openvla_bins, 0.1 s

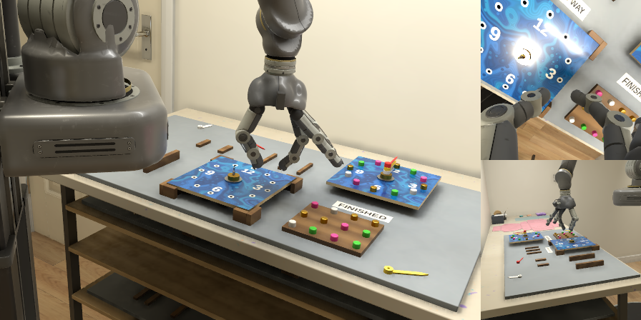R 63 -2 1052, -6 93 37, 100 4 5, 30, tips 0 -28 176, 30 125 157, 0 26 178, -30 125 156. Base. Camera 487, 6 -93 -36

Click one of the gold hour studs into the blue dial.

132 128 125 130 92 114 51 128 128 128 128 128 128 128 128 128 128 128 128 128 128 128
